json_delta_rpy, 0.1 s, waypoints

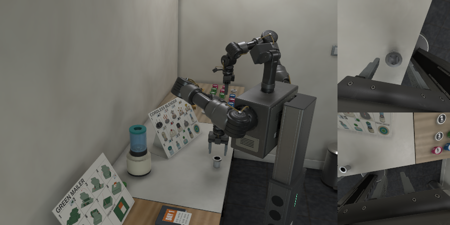R 442 -311 324, 0 0 -100, 44 -90 0, 36. L 278 37 97, 0 0 -100, -92 -40 0, 76. Base. Camera -527 1480 1092, 57 -71 -42, -78 -63 0

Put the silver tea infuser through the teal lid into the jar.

{"right": {"position": {"x": -0.4, "y": -0.8, "z": -0.7}, "rotation": {"roll": -0.2, "pitch": 0.2, "yaw": 0.0}}, "left": {"position": {"x": 0.4, "y": -0.4, "z": -29.9}, "rotation": {"roll": 0.0, "pitch": 0.2, "yaw": -0.3}}}
